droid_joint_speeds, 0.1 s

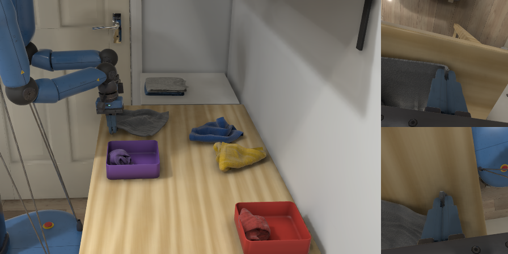R joints -38 2 92 -3 -91 -46, 387 13 802, 7 0 -100, -99 10 -7, 4. L joints -6 -10 104 -1 -91 7, 389 186 802, 7 0 -100, -2 100 0, 4. Torso joints 737. Base. Camera 453 -1630 1590, 13 89 -43, 99 -12 3

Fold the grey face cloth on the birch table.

[-0.02, -0.02, 0.03, 0.00, 0.00, 0.02, 0.85, 0.00, 0.00, 0.00, 0.00, 0.00, 0.00, 0.99, 0.000, 0.000, 0.000, 0.00]
